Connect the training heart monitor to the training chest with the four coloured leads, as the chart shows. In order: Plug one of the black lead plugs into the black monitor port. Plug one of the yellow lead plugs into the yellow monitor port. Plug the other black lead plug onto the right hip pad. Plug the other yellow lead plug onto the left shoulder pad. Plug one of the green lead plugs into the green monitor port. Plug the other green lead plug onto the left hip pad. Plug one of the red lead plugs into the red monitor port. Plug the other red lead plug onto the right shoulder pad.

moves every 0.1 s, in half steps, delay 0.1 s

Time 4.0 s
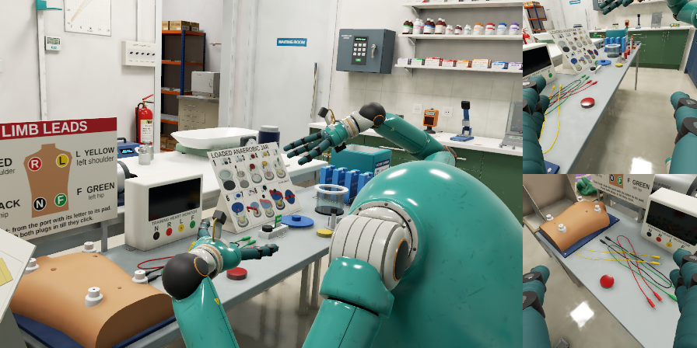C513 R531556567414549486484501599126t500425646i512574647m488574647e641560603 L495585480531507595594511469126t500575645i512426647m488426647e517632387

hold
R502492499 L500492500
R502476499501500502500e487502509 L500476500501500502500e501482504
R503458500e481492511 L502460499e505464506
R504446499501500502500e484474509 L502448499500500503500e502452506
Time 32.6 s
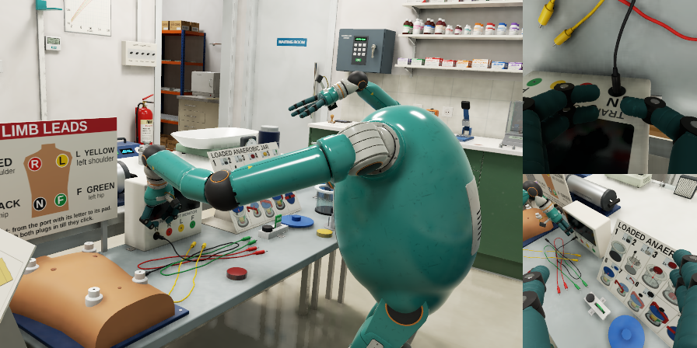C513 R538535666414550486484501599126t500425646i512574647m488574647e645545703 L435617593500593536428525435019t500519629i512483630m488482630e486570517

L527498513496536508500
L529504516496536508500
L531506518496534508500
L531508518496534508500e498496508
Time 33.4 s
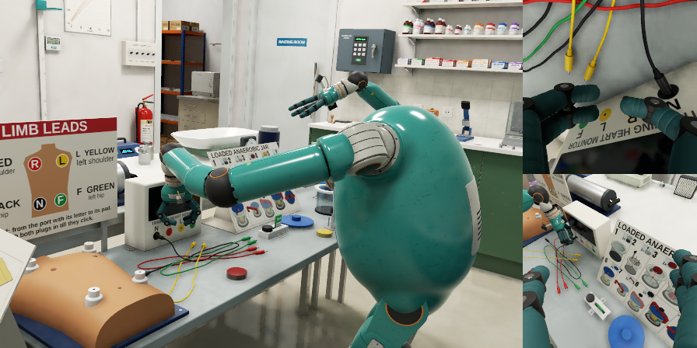C513 R539535666414550486484501599126t500425646i512574647m488574647e645545703 L449620600506596527403512481019t500519629i512483630m488482630e485569521

L529526518498534504500
L525526515498530504500
L519526511498526504500
L514526509498518502500
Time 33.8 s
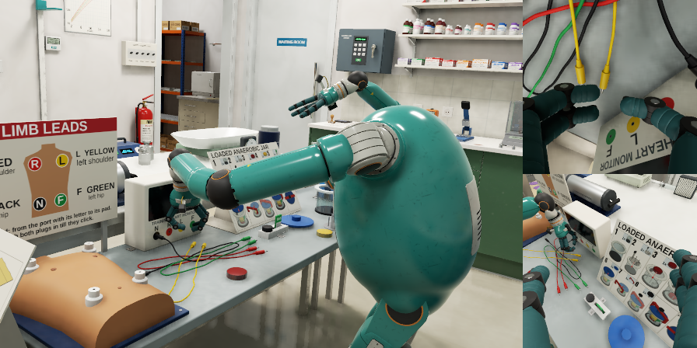C513 R538535666414550486484501599126t500425646i512574647m488574647e645545703 L455625604509597523400508505019t500519629i512483630m488482630e486571524

L506524504498508500500
L504516502500502500500
hold
hold
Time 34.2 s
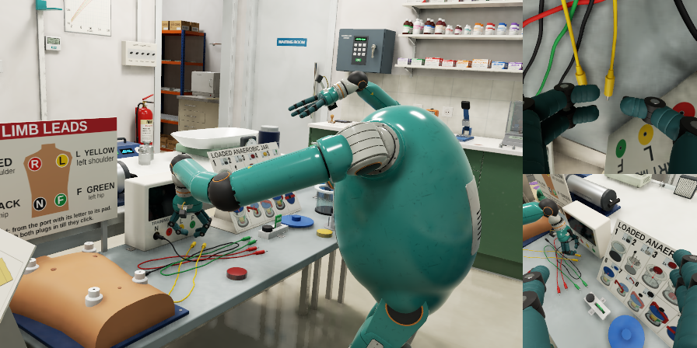C513 R538535666414550486484501599126t500425646i512574647m488574647e645545703 L456630605510597522401508511019t500519629i512483630m488482630e487573526

hold
L500506500500502498500
L500514500498504496500
L502522502498506494500
L502524502500506494500
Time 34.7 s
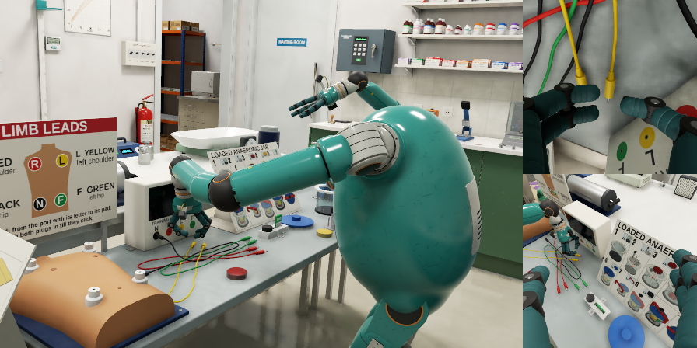C513 R539535666414550486484501599126t500425646i512574647m488574647e645545703 L456631605512597521401509512019t500519629i512483630m488482630e487574527

L502526500500506496500
L502526500498504498500
L500522500
L500518502
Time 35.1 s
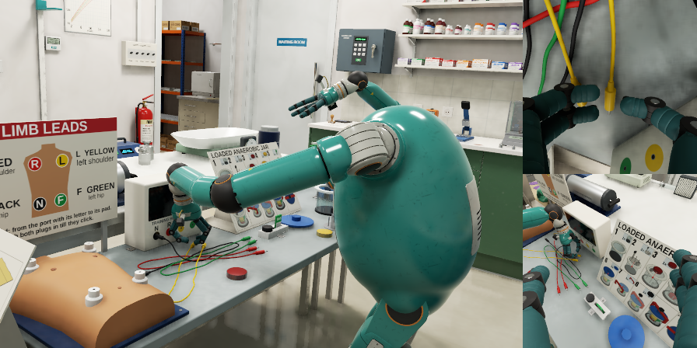C513 R538535666414550486484501599126t500425646i512574647m488574647e645545703 L457636605516597520402513516019t500519629i512483630m488482630e488575530

L500514500
L500508500
hold
hold
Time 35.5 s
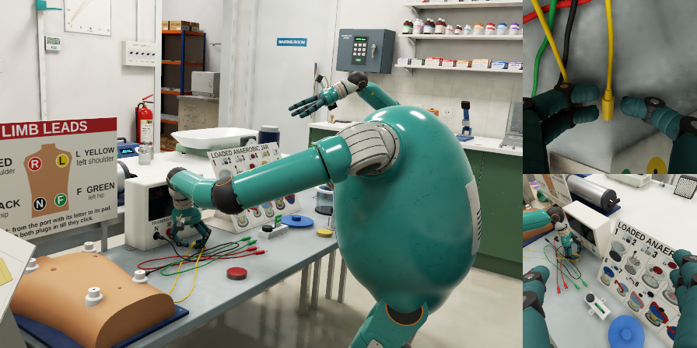C513 R539535666414550486484501599126t500425646i512574647m488574647e645545703 L457639605516597520402513517019t500518629i512483630m488482630e489576531

L500502498
Lt500501501
L500502496
hold
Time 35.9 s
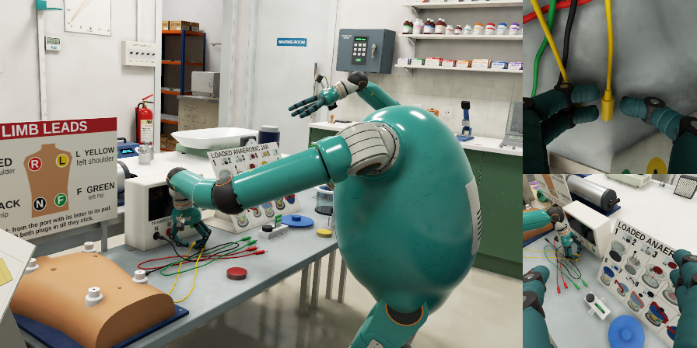C513 R539535666414550486484501599126t500425646i512574647m488574647e645545703 L457639605516597520402512517019t500518629i512483630m488482630e489576531

L498502496500500500500
hold
L500504498t500501502
Lt500502502
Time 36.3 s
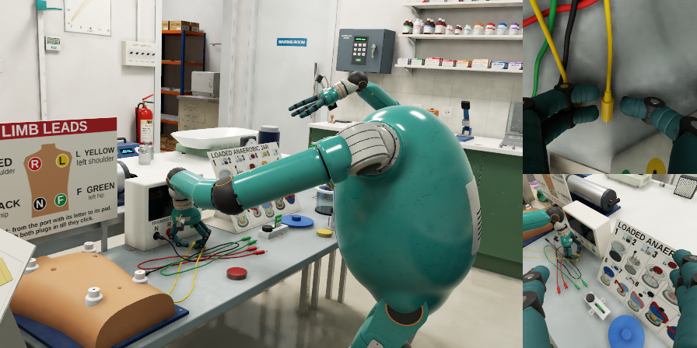C513 R539535666414550486484501599126t500425646i512574647m488574647e645545703 L457639605515597520402512517019t500518629i512483630m488482630e489577530

hold
hold
hold
Lt500496501i500505500m500505500
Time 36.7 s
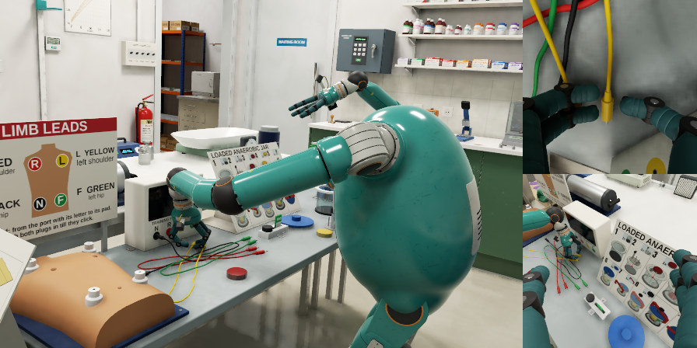C513 R539535666414550486484501599126t500425646i512574647m488574647e645545703 L457639605515597520402512517019t500518629i512483630m488482630e489577530

L500506498
Lt500496500i500505500m500505500
Lt500497500i500505500m500505500
Li500505500m500505500
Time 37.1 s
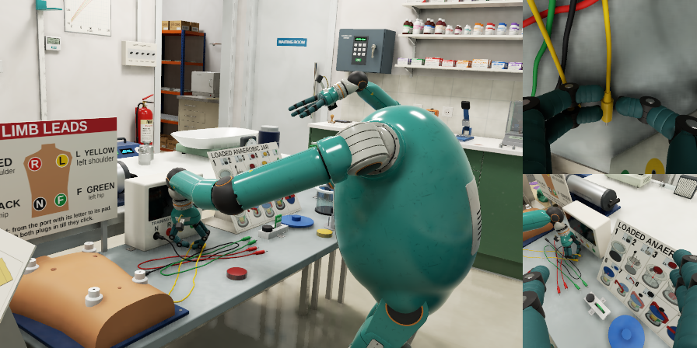C513 R539535666414550486484501599126t500425646i512574647m488574647e645545703 L456639604515597520402512517010t500514629i512487630m488487630e489577530

Lt500497500m500505500
Lt500501500i500499500m500500499
Lt500498498i500502499m500503498
Lt500497498i500503499m500504498
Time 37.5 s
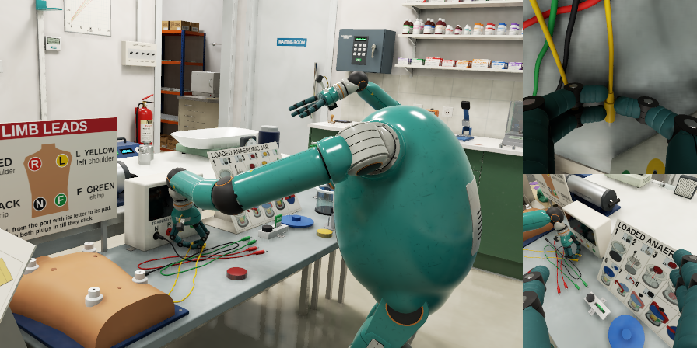C513 R539535666414550486484501599126t500425646i512574647m488574647e645545703 L457639604515597520402512517006t500513629i512490630m488489631e489577530

L500502500
L500494500t500496498i500504499m500505498
L500482500t500495498
L498466502i500504498
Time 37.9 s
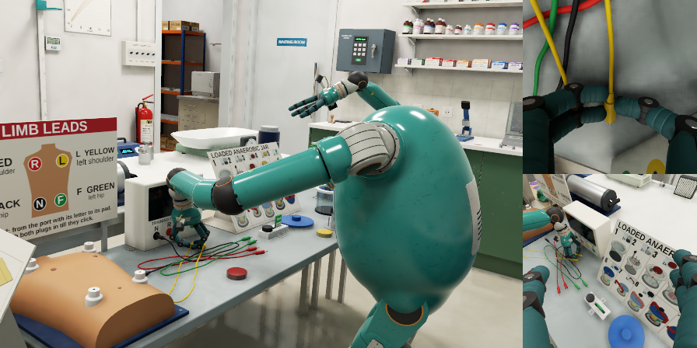C513 R539535666414550486484501599126t500425646i512574647m488574647e645545703 L457639604516597520402512517005t500513629i512491630m488490631e489577530

L498460502500496500500t500494497i500504498m500506497
L500472502502484498500t500493497i500505498
L502486500502474494500t500493496m500507496
L504494502502468492500t500492496i500506497
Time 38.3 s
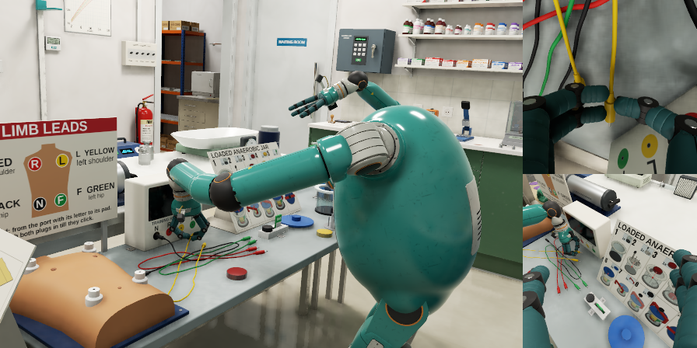C513 R539535666414550486484501599126t500425646i512574647m488574647e645545703 L456632605515597521401512511005t500512629i512491630m488490631e488574529

L502494504502466494500
L504496504502464494500t500491495i500507497m500509496
L504496504502464494500
L504496506502464494500t500490494i500507496m500510495
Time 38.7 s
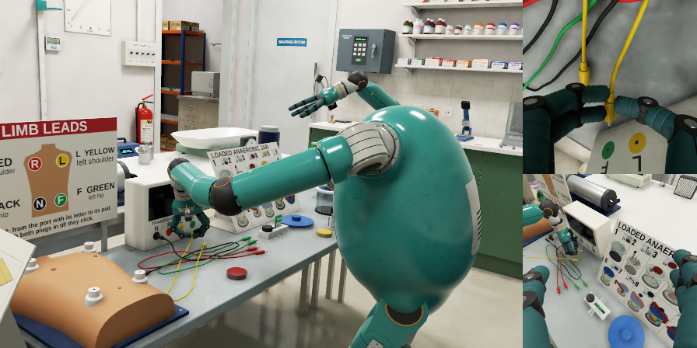C513 R539535666414550486484501599126t500425646i512574647m488574647e645545703 L457631605513595527402517487004t500512629i512492630m488490631e488576526

L504496506502464494500
L504498504502464494500t500489493i500508495m500511494
L504498506504464494500e503504486
L504498506504464494500
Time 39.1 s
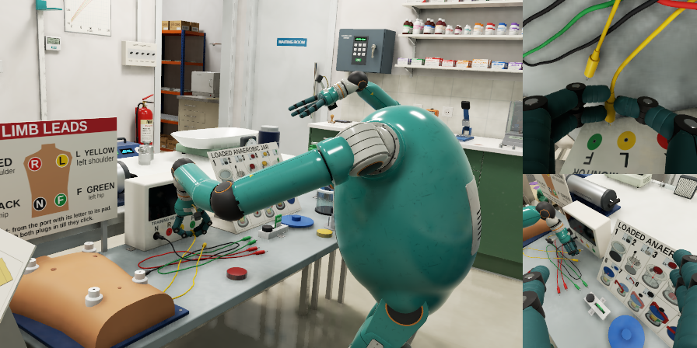C513 R539535666414550486484501599126t500425646i512574647m488574647e645545703 L458630607509594532411522461004t500512630i512492630m488490631e489578523

L504498506502464494500
L502500506502464492500
L502500508502466494500
L502500506502470496500
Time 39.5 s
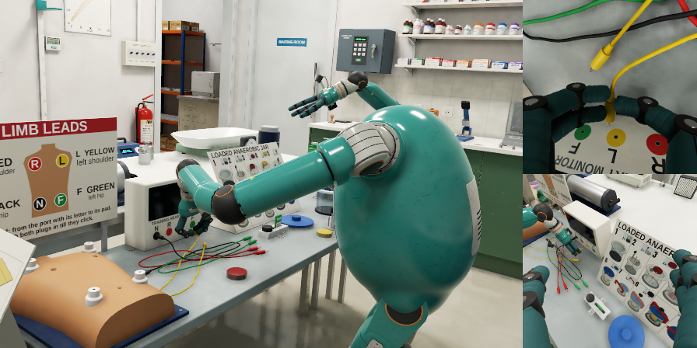C513 R539535666414550486484501599126t500425646i512574647m488574647e645545703 L458629608504593536426527439004t500512630i512492630m488490631e490580520

L502500506502476496500
L498502506502482496500
L498504506500486498500
hold
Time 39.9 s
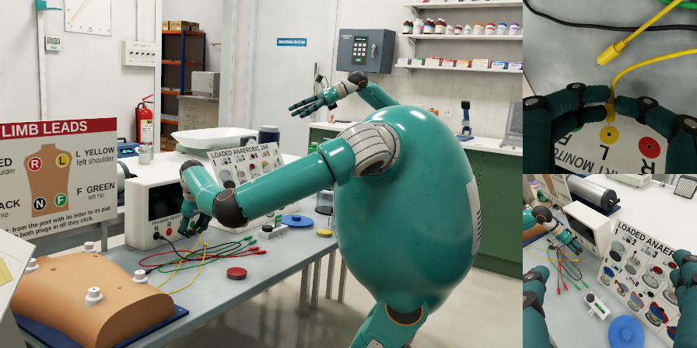C513 R539535666414550486484501599126t500425646i512574647m488574647e645545703 L458629610500592538440531426004t500512630i512492630m488490631e491581520

hold
hold
L496500502
L492500506
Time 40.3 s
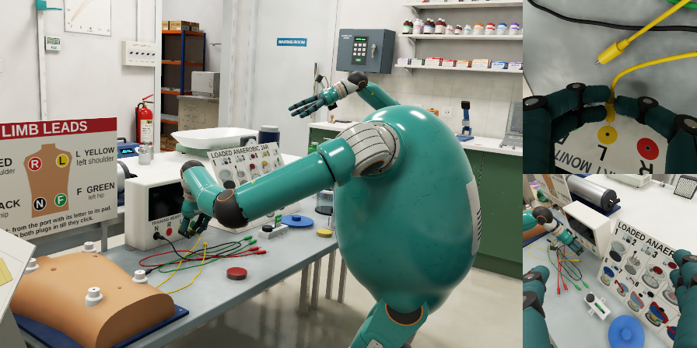C513 R539535666414550486484501599126t500425646i512574647m488574647e645545703 L458630610499592538442531425004t500512630i512493630m488490631e491582520

L489498509
L489496509
L490496507
L492498506
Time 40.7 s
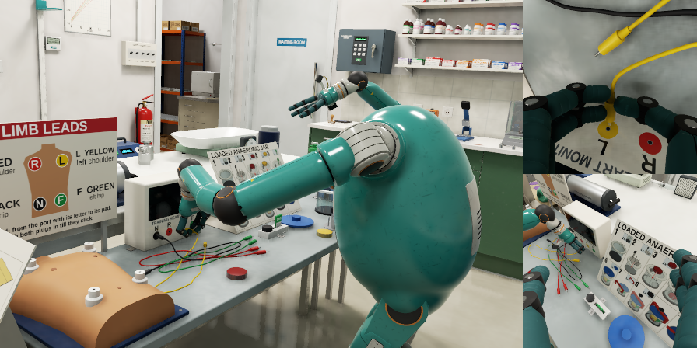C513 R538535666414550486484501599126t500425646i512574647m488574647e645545703 L456629612499593538442531425004t500512630i512493630m488490631e491581523

L494502506
L496502506
L496502506
L496502506
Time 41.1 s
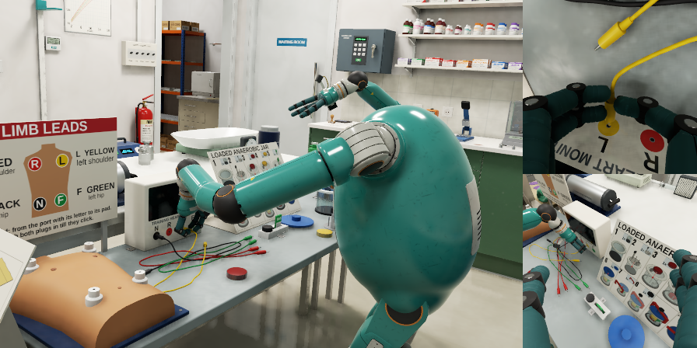C513 R538535666414550486484501599126t500425646i512574647m488574647e645545703 L454629613499593538442531425004t500512630i512493630m488490631e490580525

L496504504
L496502504
L494502504
L494500506
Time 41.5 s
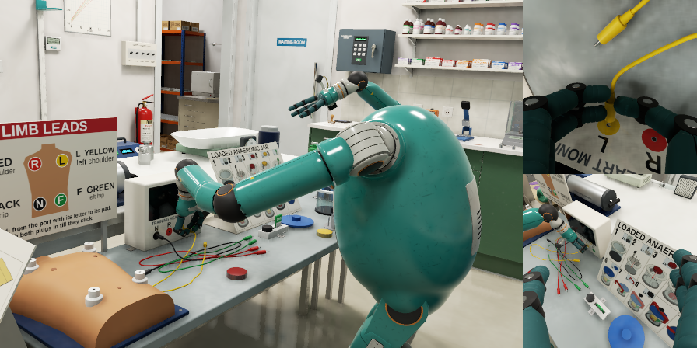C513 R538535666414550486484501599126t500425646i512574647m488574647e645545703 L453630614499593538442531425004t500512630i512493630m488490631e490580526

Lt500488492i500508495
Lt500486491i500509494m500512493
Lt500485490i500511494m500514492
hold
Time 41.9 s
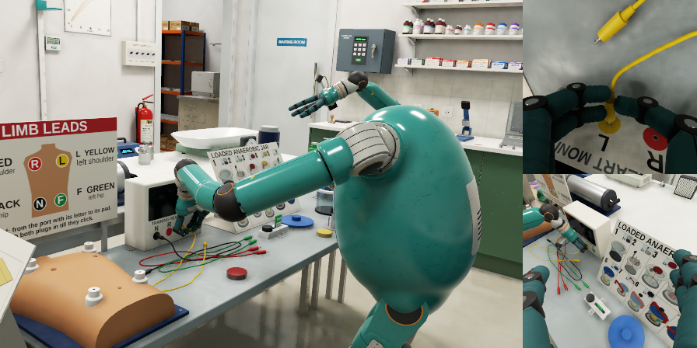C513 R539535666414550486484501599126t500425646i512574647m488574647e645545703 L453630614499593538442530425004t500512630i512493630m488490631e490580527

hold
Lt500484489i500511493
L496500502
L494498502
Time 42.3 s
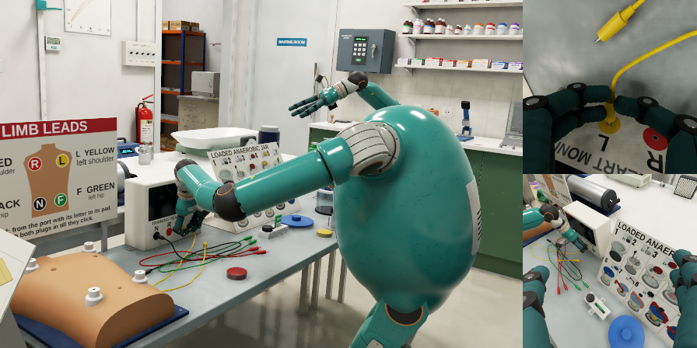C513 R539535666414550486484501599126t500425646i512574647m488574647e645545703 L453630614499593538442530425004t500512630i512493630m488490631e490580527

L492498506
L490500507
L490500507
L490498507
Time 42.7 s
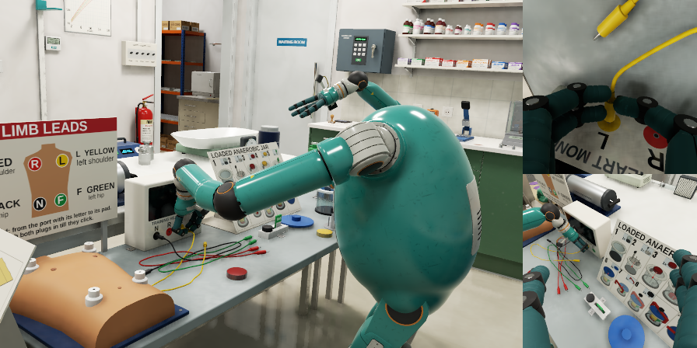C513 R539535666414550486484501599126t500425646i512574647m488574647e645545703 L452630615500593538442530425004t500512630i512493630m488490631e490579528

L487498509
L485498509
L483498511
L483498511
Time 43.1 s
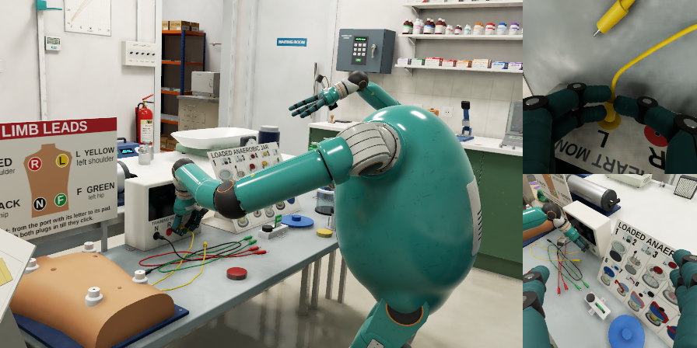C513 R539535666414550486484500599126t500425646i512574647m488574647e645545703 L451630616500593538442530425004t500512630i512493630m488490631e490579530

hold
hold
hold
L492500506
L496500502t500489493i500506496m500510494
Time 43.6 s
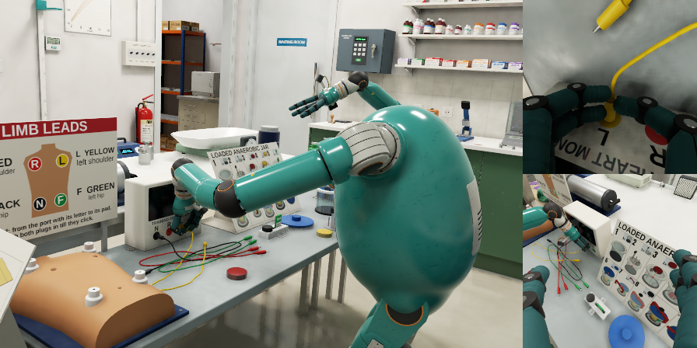C513 R539535666414550486484500599126t500425646i512574647m488574647e645545703 L451630616500593537442530425004t500512630i512493630m488490631e490578531

Lt500499497i500497499m500500497
Lt500506500i500490501m500494499
Lt500507500i500490501m500493499
L500500500t500507501i500492501m500493501
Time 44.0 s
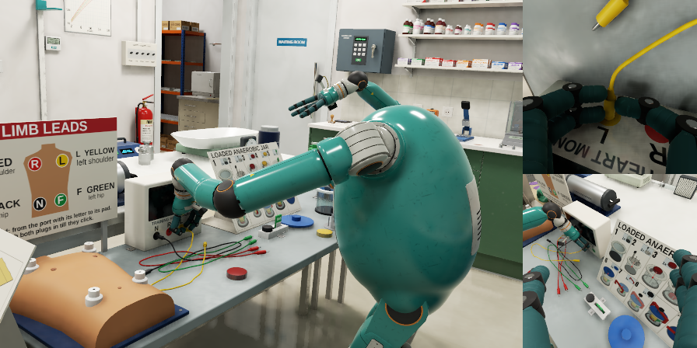C513 R538535666414550486484501599126t500425646i512574647m488574647e645545703 L450630616499592538442530425010t500515629i512487630m488487630e490579530

L500492498t500503500i500497500m500497500
L498482494m500499500
L495466490
L493452484
